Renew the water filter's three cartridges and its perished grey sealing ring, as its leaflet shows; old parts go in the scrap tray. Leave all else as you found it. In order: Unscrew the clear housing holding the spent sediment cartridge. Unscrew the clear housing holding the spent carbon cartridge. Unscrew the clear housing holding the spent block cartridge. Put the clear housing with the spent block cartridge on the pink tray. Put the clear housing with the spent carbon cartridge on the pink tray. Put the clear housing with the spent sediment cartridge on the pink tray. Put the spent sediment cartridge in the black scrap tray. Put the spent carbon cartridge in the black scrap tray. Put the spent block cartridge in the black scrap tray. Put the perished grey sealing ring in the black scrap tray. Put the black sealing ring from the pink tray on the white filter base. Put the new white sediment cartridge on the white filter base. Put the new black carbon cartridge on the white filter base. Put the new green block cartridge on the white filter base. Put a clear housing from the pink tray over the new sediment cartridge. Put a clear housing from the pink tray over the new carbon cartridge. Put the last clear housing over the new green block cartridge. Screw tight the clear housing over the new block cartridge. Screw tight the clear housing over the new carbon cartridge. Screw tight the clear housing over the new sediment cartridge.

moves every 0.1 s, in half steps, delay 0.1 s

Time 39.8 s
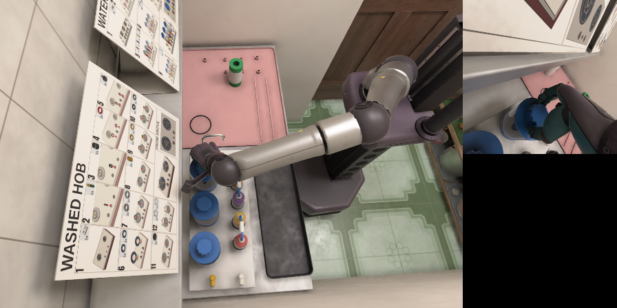C567 R482718332500600500445500584044t515515624i524574626m506575625r490540566l478539560e583645334

R502498502498412500500t502530492i499486496m499485495
R502498502498378502500i499486497r500500497
R504500502500366502500i499485497m500485496r500500497l501500498
R504500504500372502500t501529492l500500498
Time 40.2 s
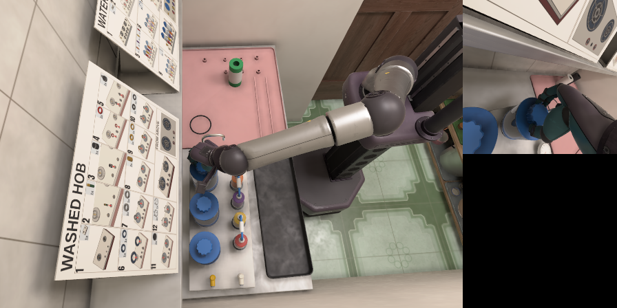C567 R482719331501600499417501555040t516518624i524573625m505573625r490540563l479539557e587635337

R504500502500382502500r500500497l500500498
R504502502500390502500r500500497l500500498
R504502502498396502500
R502502502498398500500r500501497l500501498
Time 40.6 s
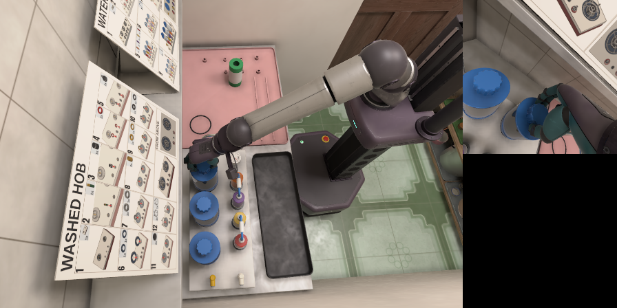C567 R482719331500600501402501479040t516518624i524573625m506573625r490540559l479539554e578619367

R500496504498420500500
R500494504496452500500
R502490504t500529492r499501499l500501499
R502484502
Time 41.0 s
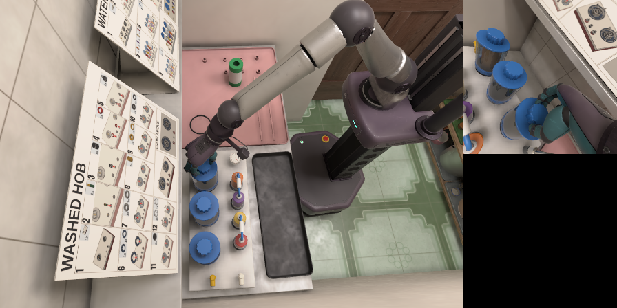C567 R482718331500600501419500442040t516518624i524573625m506573625r490541557l479540552e570621385

R502484504
R502488504500500500500m500485495r500501499l500501499
hold
R502494502
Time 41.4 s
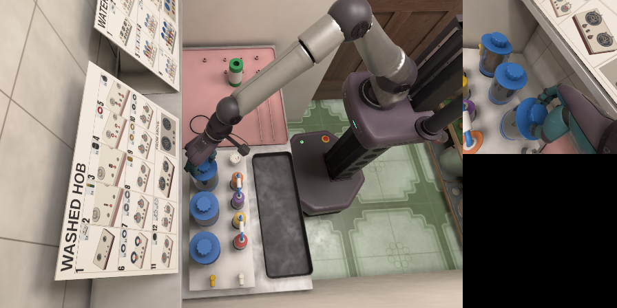C567 R482717331500600500420500440040t514518624i524573626m506574626r490542556l478541551e570620387

hold
hold
R512486502498504508500
R524474503497510516500
